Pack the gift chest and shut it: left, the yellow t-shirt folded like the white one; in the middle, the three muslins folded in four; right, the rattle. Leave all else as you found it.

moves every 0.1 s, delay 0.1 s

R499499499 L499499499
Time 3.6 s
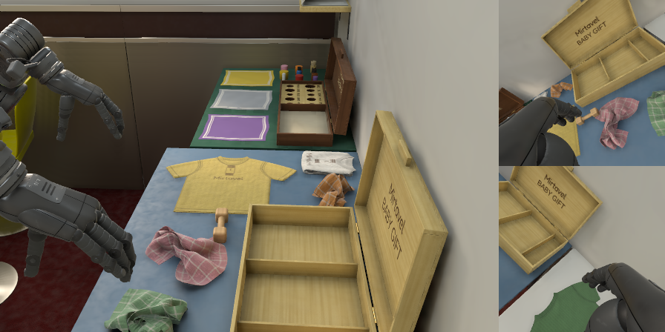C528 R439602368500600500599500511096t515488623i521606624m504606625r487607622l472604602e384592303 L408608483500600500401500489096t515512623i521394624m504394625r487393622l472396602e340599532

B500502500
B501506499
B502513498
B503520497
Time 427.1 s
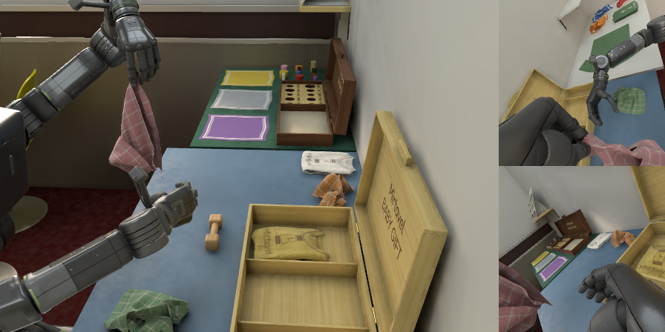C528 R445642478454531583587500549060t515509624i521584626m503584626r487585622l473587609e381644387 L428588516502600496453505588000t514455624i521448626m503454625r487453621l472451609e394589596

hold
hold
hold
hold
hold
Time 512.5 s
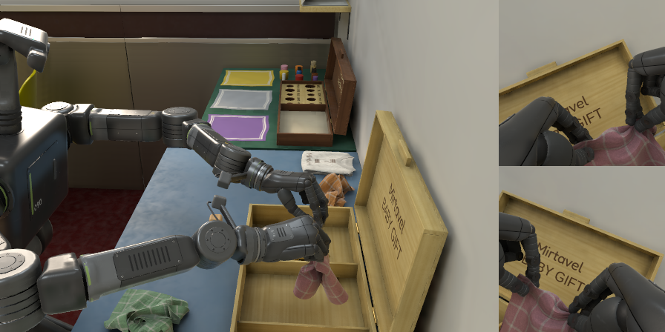C528 R526644428558574534578437502000t518536625i524548625m506543624r490543556l478542551e408622379 L528644451552574457424563516000t516463625i522449626m506450626r490457556l478458551e446632544

R513515499 L513516499499500498500e498512488
R512520499500500498500 L511519500499500498500e498514488
R510520500 L509519500499500498500e497514489
R507517501500500498500 L507517500
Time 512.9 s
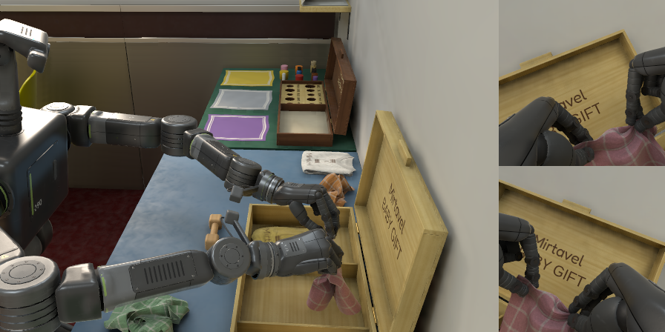C528 R532651427560572534576435502000t518536625i524548625m506543624r490543556l478542551e411627381 L534651450553572456425565515000t516463625i522449626m506450626r490457556l478458551e445636541

R504513501 L504513501
R502509501 L502509501500499499500
hold
R499500501
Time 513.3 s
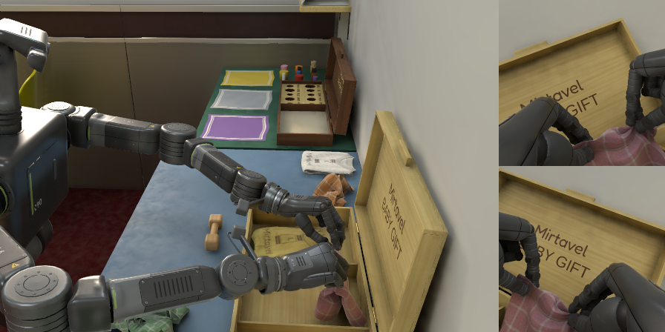C528 R534657427561571534575434502000t518536625i524548625m506543624r490543556l478542551e413633383 L536657450555571456426566515000t516463625i522449626m506450626r490457556l478458551e444640538

Li497518492
hold
hold
L499499501
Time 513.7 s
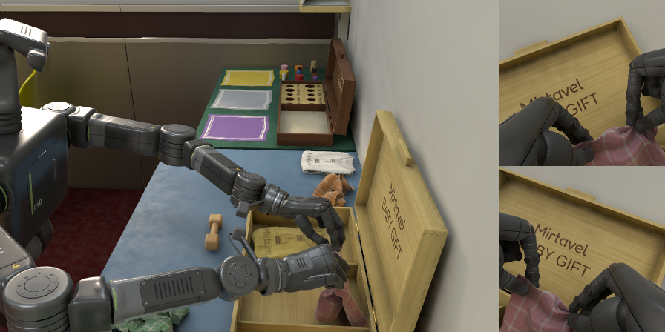C528 R535658427562571534575434502000t518536625i524548625m506543624r490543556l478542551e413634383 L537657450555571456426566515000t516463625i522449626m506450626r490457556l478458551e444640538

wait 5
R498500501 L498500502
R498502501 L498502502
R496505501 L497505502499501500500
R495507502 L495507501
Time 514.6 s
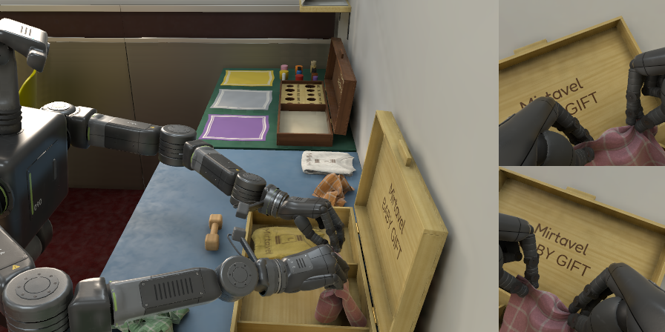C528 R534659427562571534575434502000t518536625i524548625m506543624r490543556l478542551e413635383 L536659450555571456426566515000t516463625i523449626m506450626r490457556l478458551e444641538

R493508502 L493509502
R492508502 L491508502
R489507502 L489506502
R488505503 L488505502
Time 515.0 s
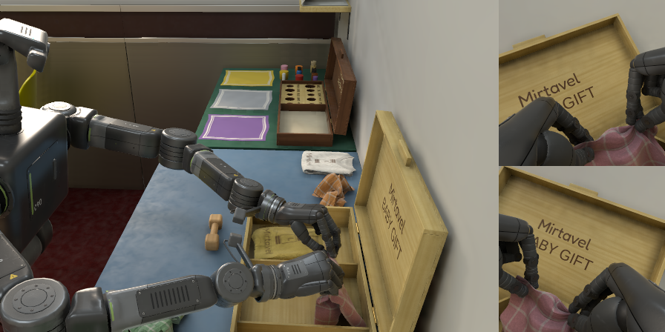C528 R532662427562571534575434502000t518536625i524548625m506543624r490543556l478542551e410640381 L534662450555571455426566515000t516463625i523449626m506450626r490457556l478458551e444645541

R486504503e491516495 L486505502
R485503503e490517495 L485503502
R485504502 L485504503
R486504502 L486504503e500502507
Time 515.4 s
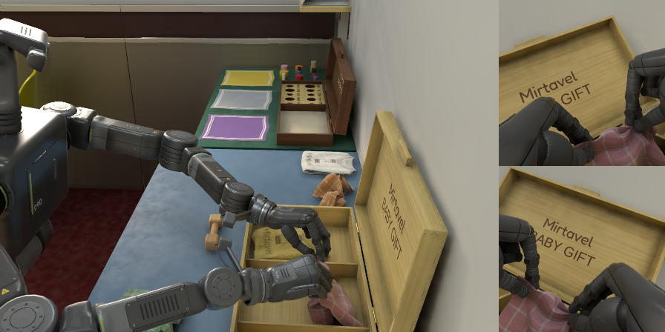C528 R527664428562571534575434502000t518536625i524548625m506543624r490543556l478542551e407645379 L529665450555571455426566515000t516463625i523449626m506450626r490457556l478458551e444647544

R487505503 L487505502500500501500e500502506
R487506502500500501500 L488505502
R487507502500500502500 L488507502501500502500
R488505502500500502500e493509498 L488506502
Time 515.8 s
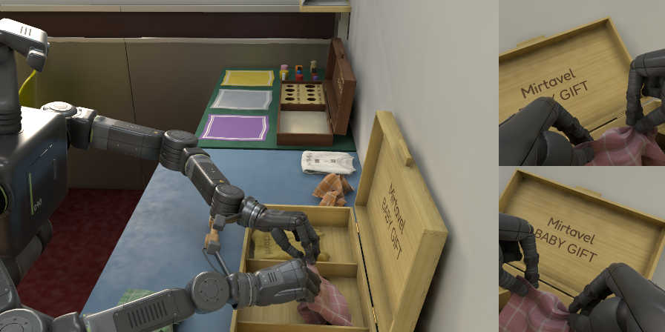C528 R521668428561572534576435502000t518536625i524548625m506543624r490543556l478542551e402650377 L523668451554571456426565515000t516463625i523449626m506450626r490457556l478458551e444650548

R489506502 L489506502500500502500
R491505502500500502500 L491506502500500502500
R494504502 L494503502
R496502502 L496502502
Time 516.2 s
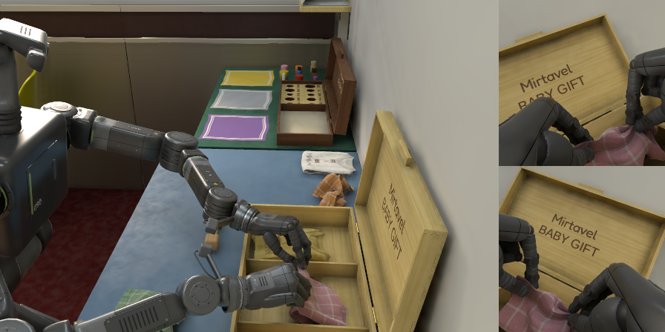C528 R517670428559573534578437501000t518536625i524548625m506543624r490543556l478542551e400653376 L519671451552573456424563515000t516463625i523449626m506450626r490457556l478458551e443651549

L497500501
hold
hold
hold
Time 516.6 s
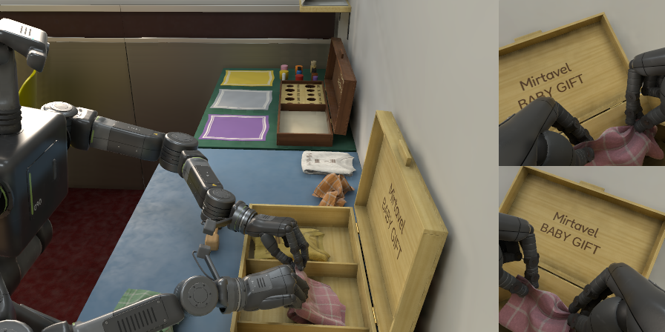C528 R516671429559573534578437502000t518536625i524548625m506543624r490543556l478542551e399653376 L518671452552573456424563515000t516463625i523449626m506450626r490457556l478458551e443652550

R497500501 L498500501500500501500
R496501501500500501500 L496501501
R494502502500500502500 L494502502501500502500
R492503502499500503500 L492504502501500503500
R490506502499500505500 L490505502501500504500
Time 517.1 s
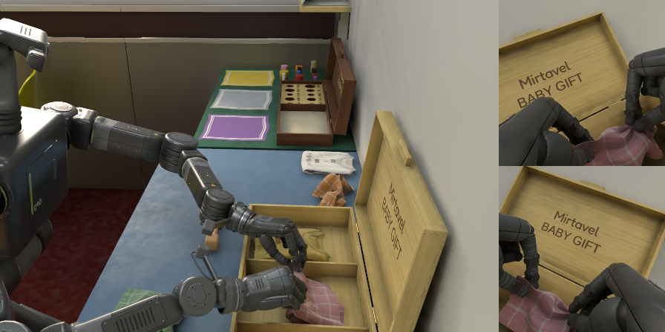C528 R515672429558574534579438502000t518536625i524548625m506543624r490543556l478542551e399653375 L517672452551574457423562516000t516463625i523449626m506450626r490457556l478458551e443652550

R489507502500500506500 L489507502501500505500
R489506503500500506500 L490507503501500506500
R489507503500500506500 L489507502502500507500e502495501
R489507502500500507500 L490507502502500507500e502494500
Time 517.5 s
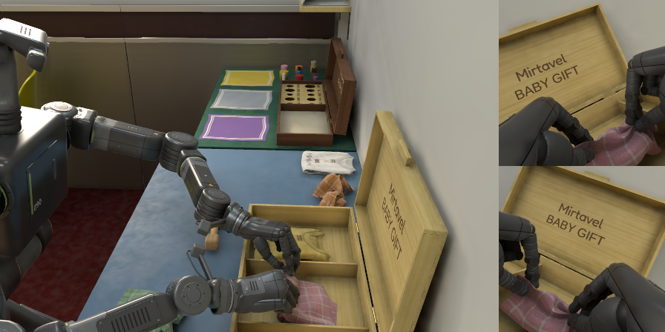C528 R510676429551579533584445502000t518536625i524548625m506543624r490543556l478542551e397651373 L512676452544579458418555516000t516463625i523449626m506450626r490457556l478458551e443651551

R489508501499500509500 L490507502502500508500e501495500
R490507502499499509500 L490507502502500509500e501496499
R491508503500499510500 L490508502502500510500e501496498
R492508502500500510500 L492508501502500510500e501495497
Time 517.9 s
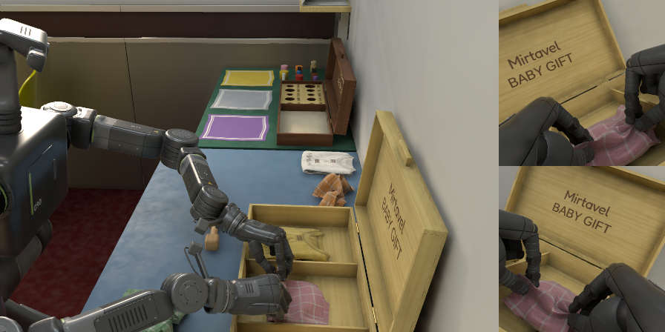C528 R506679430542584533589454502000t518536625i524548625m506543624r490543556l478542551e397648372 L509679453536584460413545518000t516463625i523449626m506450626r490457556l478458551e444650552

R494506501500500509500 L494507501502500509500e501495496
R495506501499500509500 L495506501502500508500e501496496
R497505501499500508500 L497504501501500507500e501497497
R498505501500500506500 L498502501501500505500e501497497
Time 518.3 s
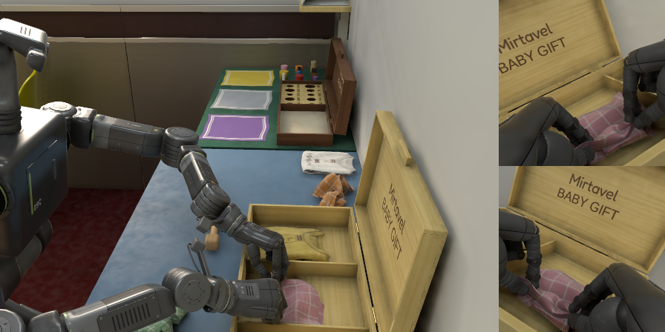C528 R503682430529590533595468503000t519536625i524548625m506543623r490543556l478542551e399644373 L505683453523590462407532519000t516463625i523449626m506450627r490457556l478458551e444648550

R498505501500500504500 L499502501501500503500
L499501501
R499504500 L499500501500500501500
hold
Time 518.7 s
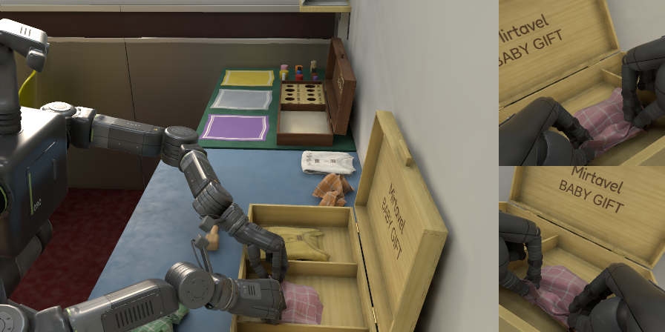C528 R503683430525591533596473503000t519536625i524549625m506542623r490543556l478542551e400643373 L505684453519591463406528519000t516463625i523449626m506450627r490457556l478458551e444647550

hold
hold
R499501500500501499500 L500498501500500499500
R499499500500501498500 L500496502499500497500
R499497500499501496500 L499493502499500495500
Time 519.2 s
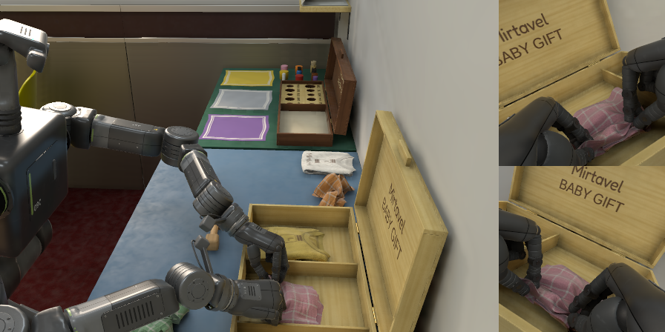C528 R503683430525591533596472502000t519536625i524549625m506542623r490543556l478542551e399643373 L505684453519591463406528519000t516463625i523449626m506450627r490457556l478458551e444647550

R499494501499500494500 L498491502499500494500
R499491501500500492500 L499488502499500493500
R500488501501500491500 L499487502498500492500
R500486500500501490500 L500486502498500491500
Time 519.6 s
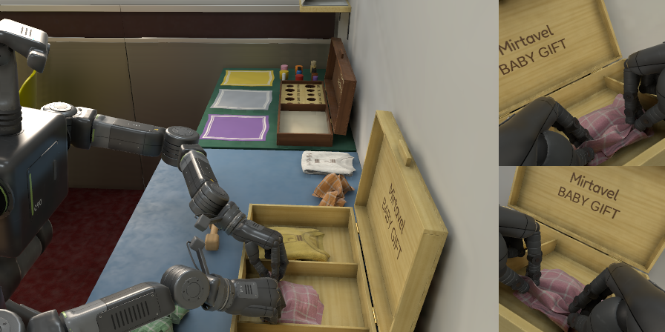C528 R503682430532589533594465502000t519536625i524549625m506542623r490543556l478542551e398645372 L505681453527589462408535519000t516463625i523449626m506450627r490457556l478458551e444648552

R500486501500501490500 L500486501498500491500
R501485501500500490500 L502484501498500491500
R503485501500499491500 L503484501497500491500e500500502
R504485500500500491500 L504484501497500490500e500499501
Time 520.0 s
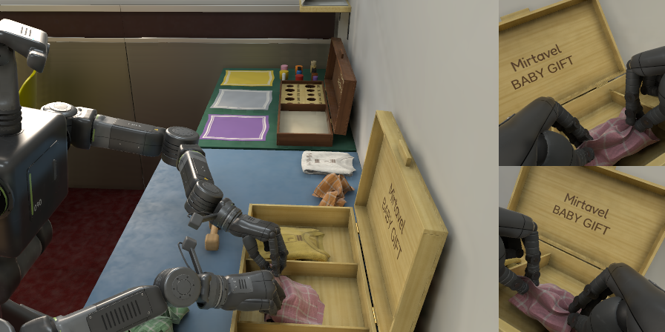C528 R504675430546582533587451502000t519536625i524549625m506542623r490543556l478542551e394648371 L506674453539583459415549517000t516463625i523449626m506450626r490457556l478458551e444649554

R505484500500500491500 L504484501498500491500
R505484501500500492500 L504484501498500492500
R505484500500500492500 L505485500498500493500
R505485500500500493500 L506485500499500493500
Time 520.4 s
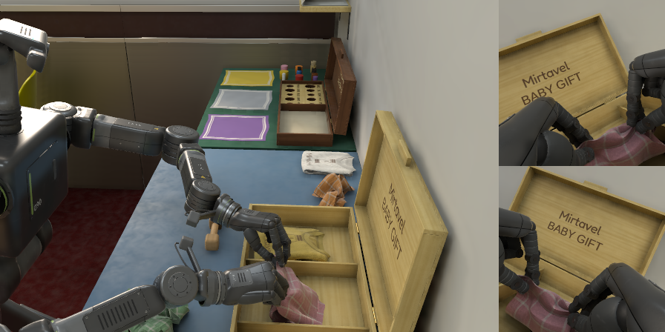C528 R507669430555576533581441502000t519536625i524548625m506542623r490543556l478542551e394650371 L509668453549576457421560516000t516463625i523449626m506450626r490457556l478458551e444649554

R506485500500500494500 L506485500499500494500
R506485501500500494500e503512506 L506485501499500494500
R506485501500500494500e503515507 L506485501498500495500
R506486500501500495500e504512507 L506485500498500495500
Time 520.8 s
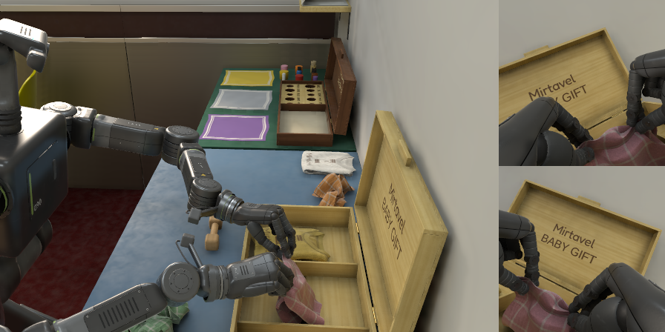C528 R510663430561572533576434502000t519536625i524548625m506542623r490543556l478542551e395652372 L512663453555571456426566515000t516463625i523449626m506450626r490457556l478458551e444648554

R507485500500500495500 L507486500499500495500
R507488500500501496500 L507487500499500496500
R506489501500500497500 L506489501499500497500
R504492501500500498500 L503492501
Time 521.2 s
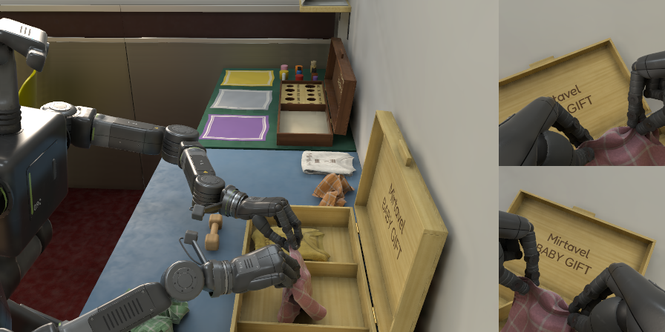C528 R513658429566567534571429501000t519536625i524548625m506542623r490543556l478542551e397655375 L516657452559567455431571514000t516463625i523449626m506450626r490457556l478458551e444647553

R502493500 L502494501
hold
hold
L499499501
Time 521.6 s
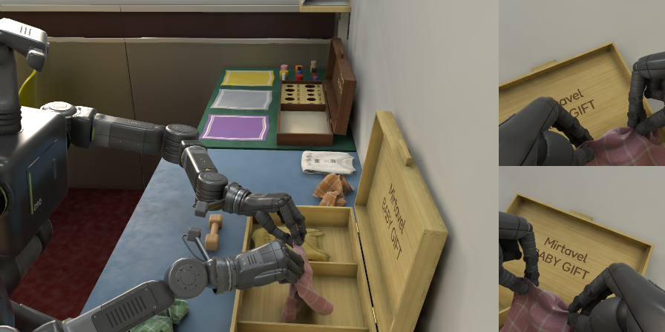C528 R515656429567566534570429501000t519536625i524548625m506542623r490543556l478542551e397655375 L517655452560566455432572514000t516463625i523449626m506450626r490457556l478458551e444646552

hold
hold
hold
hold
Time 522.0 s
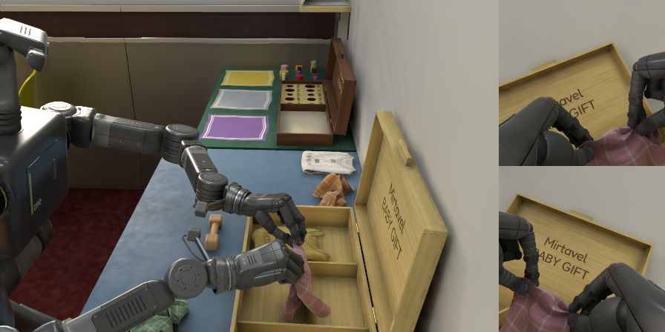C528 R515656429567566534570429501000t519536625i524549625m506542623r490543556l478542551e397655375 L517655452560566455432572514000t516463625i523449626m506450626r490457556l478458551e444646552

hold
hold
hold
hold
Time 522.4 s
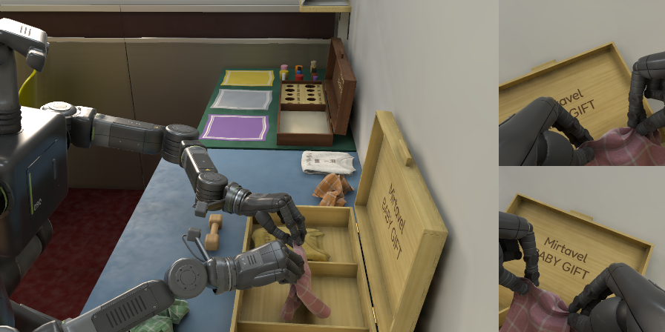C528 R515656429567566534570429501000t519536625i524548625m506542623r490543556l478542551e397655375 L517655452560566455432572514000t516463625i523449626m506450626r490457556l478458551e444646552

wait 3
R501498501 L501498501
R504497501 L503498501
R507497501500500499500 L506498500500500499500
R509497501 L508499500e501496494
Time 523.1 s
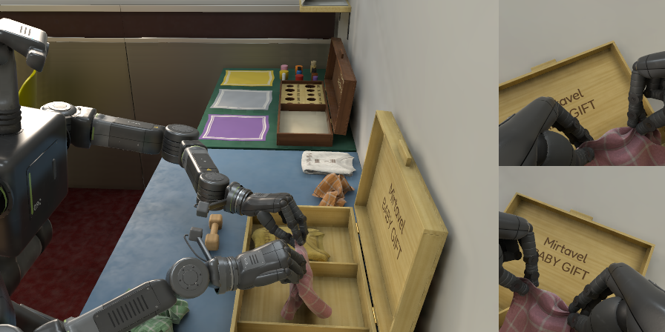C528 R516655429567566534570428501000t519536625i524548625m506542623r490543556l478542551e399654376 L518655452560566455432572514000t516463625i523449626m506450626r490457556l478458551e444646551

R511498500499500499500 L511499500500499499500
R513497500 L513498500500499499500
R514497500499500498500 L513498499500499499500
R514497500 L514498499500499498500
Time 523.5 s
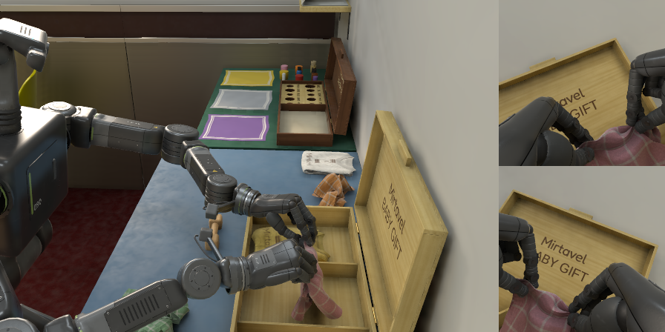C528 R522655429568565533569427502000t519536625i524548625m506542623r490543556l478542551e403653378 L524655451562565456432573513000t516463625i523449626m506450626r490457556l478458551e444645548

R514498500500501499500 L514498500
R514498500500501498500 L513499500500500498500
R513498500 L513498500
R513498500499500498500 L513499500500500499500
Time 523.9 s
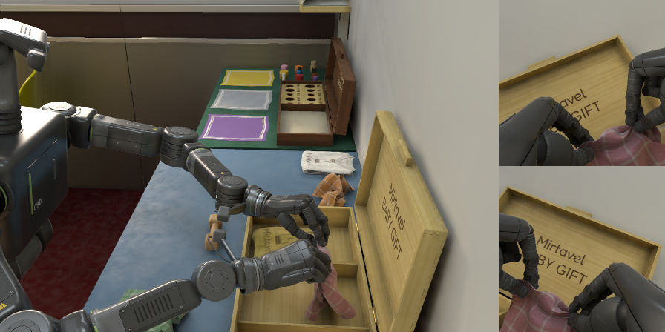C528 R529655428570564533567426501000t519536625i524548625m506542623r490543556l478542551e407652382 L530655451563564456434574513000t516463625i523449626m506450626r490457556l478458551e444645544

R514498500499500498500e512499510 L513498499500500498500
R514499500500500498500 L514499500
R515500500500500498500 L516499500499500498500e498497484
R516500499500500497500 L517499500499500497500e498495482
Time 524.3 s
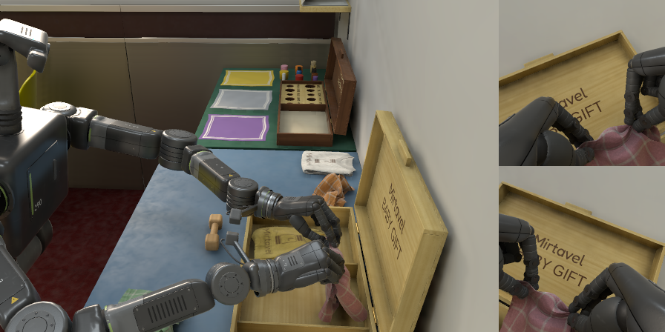C528 R534655428571562532565424502000t519536625i524548625m506542623r490543556l478542551e410652384 L536655450564563456435575513000t516463625i523449626m506450626r490457556l478458551e444645540

R516501499500501497500 L515502499499500497500e497496479
R515504500500501497500 L515503500499499497500e495499478
R511503500 L511502500
R507506500499500499500 L506506501500500498500
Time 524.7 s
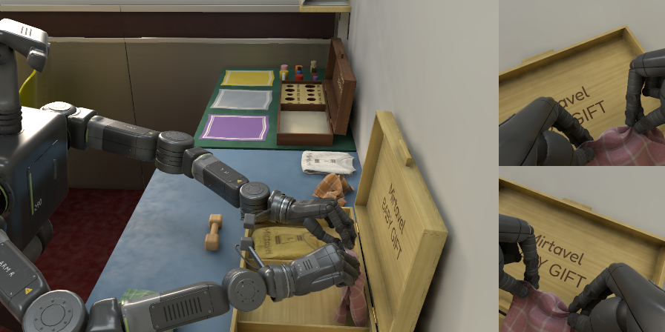C528 R542657427574559532562422501000t519536625i524548625m506542623r490543556l478542551e416650390 L544657450567560456438578512000t516463625i523449626m506451626r490457556l478458551e442643531

R502509501 L501510501
R499513501500500499500 L499513502
R497513501 L497512501
R495508501500500500500 L494507501
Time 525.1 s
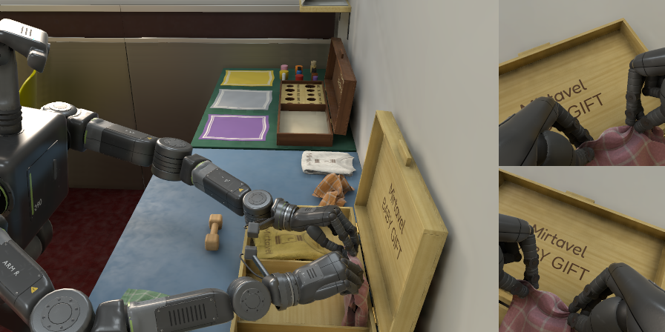C528 R543661427574559532562421501000t519536625i524548625m506542623r490543556l478542551e417652392 L545661450568559456439579512000t516463625i523449626m506451626r490457556l478458551e441646529

R489504503500500501500 L488504503500500501500
R484502503500500501500 L483501504
R481501503500500501500 L482501504500500501500
R481501503500500502500 L482501503500500502500
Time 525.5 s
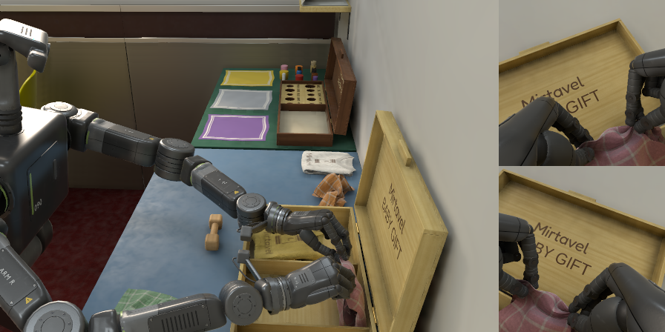C528 R538664427574560532563422501000t519536625i524548625m506542623r490543556l478542551e414656390 L540664450567560456439578512000t516463625i523449626m506451626r490457556l478458551e442649534

R483501503500500502500 L483501502501500502500
R484500503500500502500 L483500502501500502500
R484500503500499502500 L484500503500500503500
R484499502500499503500 L484500503500500503500
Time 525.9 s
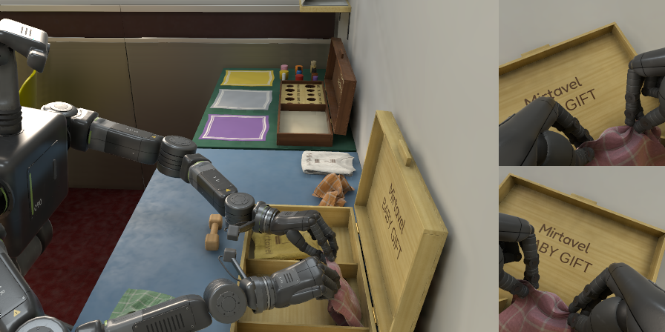C528 R531664428572562532565424501000t519536625i524548625m506542623r490543556l478542551e407661386 L532665451565562456436575513000t516463625i523449626m506450626r490457556l478458551e443650542

R484500503500500503500 L484500503501500503500
R484500503500500503500 L484500502501500503500
R485501503500500504500 L485500502500500503500
R485501502499500504500 L485501502500500504500
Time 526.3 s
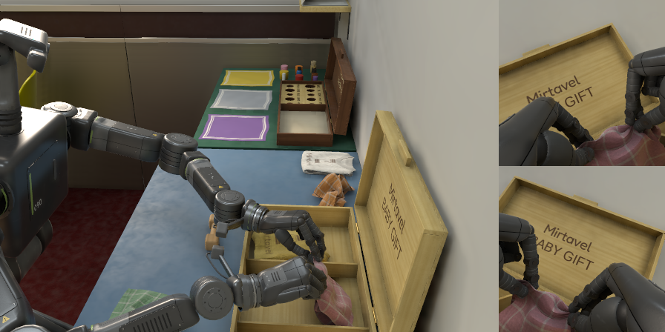C528 R524665428568566532569428501000t519536625i524549625m506542623r490543556l478542551e403662382 L526665451562566457432573513000t516463625i523449626m506450626r490457556l478458551e443651546

R485503503499500504500 L486503503501500504500
R486504503500500504500 L486504502501501504500
R488505502500500504500 L488505502501501504500
R490504502500499503500 L490505502501500503500
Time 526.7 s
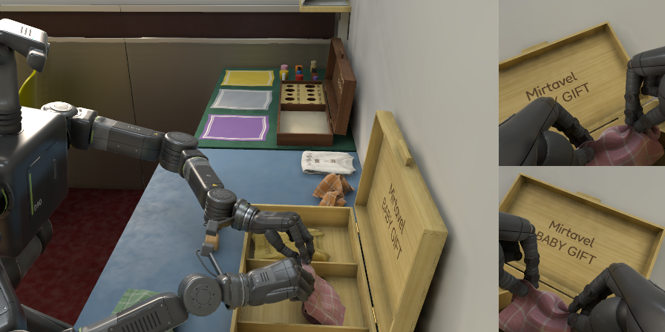C528 R519667429565569532573431502000t519536625i524549625m506542623r490543556l478542551e400662380 L521667452558569457429569514000t516463625i523449626m506450626r490457556l478458551e443651548

R492503502500499503500 L493503502501500502500
R495502502500500502500 L495502501500500502500e501497500
R497500501 L497500501
hold
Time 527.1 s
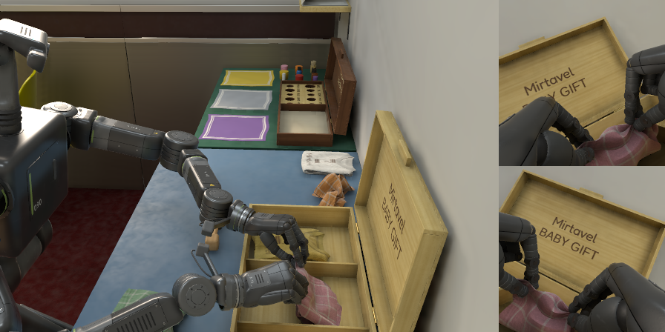C528 R516669429562571532575434502000t519536625i524549625m506542623r490543556l478542551e398662379 L518669452556571458426566514000t516463625i523449626m506450626r490457556l478458551e443650550

L499498501
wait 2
R498499502 L498499501
R496500502500500501500 L496500501500500501500
R494502502500500502500 L494502502500500502500
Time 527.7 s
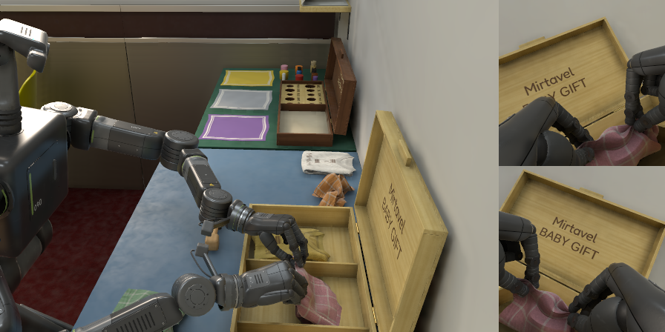C528 R516669429562572532575434502000t519536625i524549625m506542623r490543556l478542551e398662379 L518669452556572458426566514000t516463625i523449626m506450626r490457556l478458551e443650550

R493503501500500503500 L493503502500501503500
R491505501500500503500 L491504502501501503500
R490506502500500504500 L490505502501500504500
R489507502500499504500 L490506502501500505500
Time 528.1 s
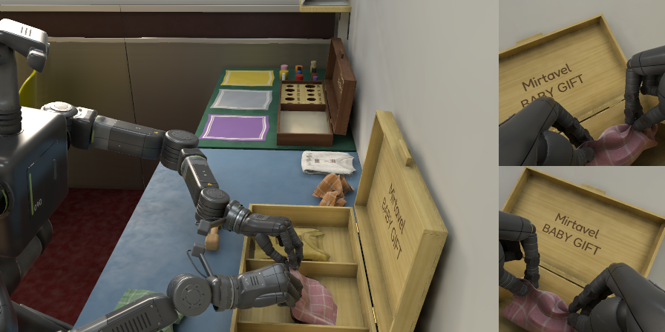C528 R513672429558574532578438502000t519536625i524549625m506542623r490543556l478542551e396661377 L514672452552575458423562516000t516463625i523449626m506450626r490457556l478458551e443651551

R490506502500499505500 L491507502501500505500
R490506502500500505500 L490507502501500504500
R490506502500500505500 L490507502500500505500
R491508502500500506500 L491507502501500505500
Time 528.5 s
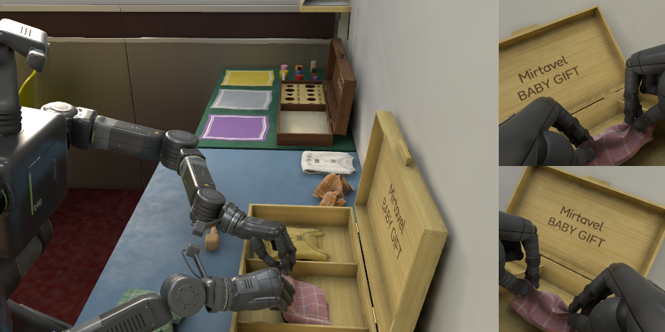C528 R508676430553578533583444502000t519536625i524549625m506542623r490543556l478542551e394660375 L510676453546579459419556516000t516463625i523449626m506450626r490457556l478458551e443651552

R492508502500500506500 L491508501501500506500
R492508502500500506500 L492508501501500506500e501496500
R493507501499500507500 L493507502501500507500
R495505501499500507500t501533484 L495505502502500507500
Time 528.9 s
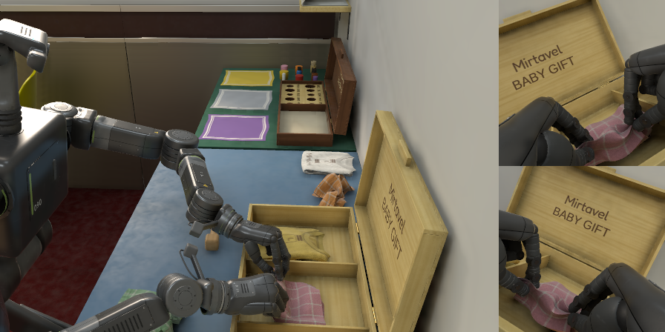C528 R505680430545583532587452502000t519536625i524549625m506542623r490543556l478542551e394659374 L507679453539583460414549517000t516463625i523449626m506450626r490457556l478458551e443650553

R496503502500500507500 L496504501502501507500
R497503501500500506500 L498502501501500505500
R498502501500500504500 L499501501500500504500
hold
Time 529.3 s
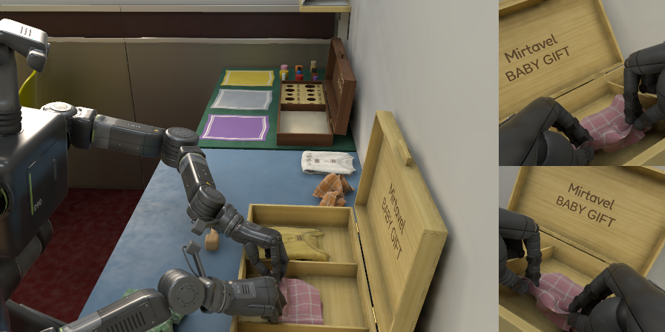C528 R504681430539586532591458502000t519536625i524549625m506542623r490543556l478542551e395657374 L506681453533586462411542518000t516463625i523449626m506450626r490457556l478458551e444649552

hold
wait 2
R499498501500500502500t500529487i495487494m499493495r499500501 L498499501500500502500t503470486i497515494m498514491r500500501
R499498501500500504500t498513495i499503500m500507500r500498503l500500502 L498499501501500504500t501487494i500501498m500500496r500502503l501502502
R499498501500500505500t496493499i500516500m501523502r500499505l501497505 L498498501501500505500t499507499i501487500m500485500r500501505l501503506
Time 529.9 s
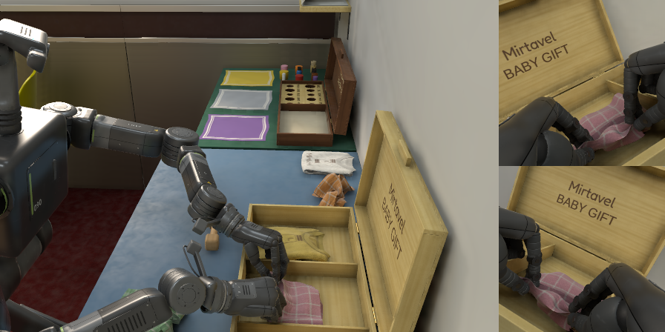C528 R504682430537587532592460502000t519536625i524549625m506542623r490543556l478542551e396657374 L506682453530587462410539518000t516463625i523449626m507450626r490457556l478458551e444649552

R498499501500499506500t496485500i500518500m501528503r500499505l500498504 L499498501501500505500t499515500i500482500m499482500r500501505l501502507
R498499501500500506500t496480501i499518499m500523502 L499499501501500505500t499519501i500481499m499482500l500501505
R498497501500500505500t499490501i499510500m500509501r500500502l500500502 L498499501501500505500t500510501i500490500m500491500r500500502l500500503
R498497501500500505500i499504500r500500502 L498498501500500505500r500500502
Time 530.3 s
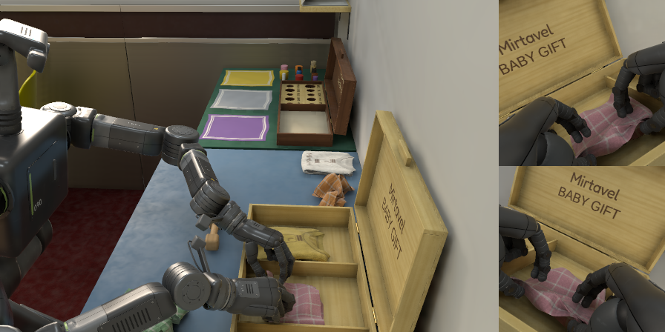C528 R503682430530590533595468502029t515525624i524568625m506570625r490541562l478539556e398654375 L505682453524590463407532519028t515475624i523432626m506432625r490459562l479461558e444647551

R499498501500500505500t500501500m500499500r500500502l501500502 L498497501500500505500t500499500r500500502
R499498501500500506500t500501500i500499500r500500502l501500502 L498497501501500505500i500501500r500500502
R498498501500500506500r500500502 L499497501501500505500
R498496501500500505500l500500501 L499497501501500506500r500501501
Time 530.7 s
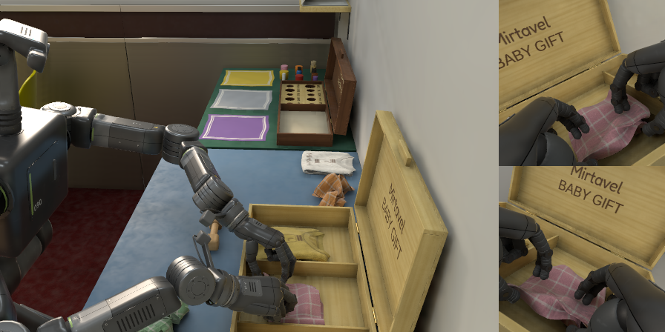C528 R503681430521592533597477502034t515522624i523571625m506571625r490541565l479539559e400652376 L504681453516592464405524519034t515477624i523429626m507429626r490459565l479461559e445645550

R498496501499500505500r500499501 L498497501501500505500r500501501
L498497501501500503500
R499498502500500501500
hold
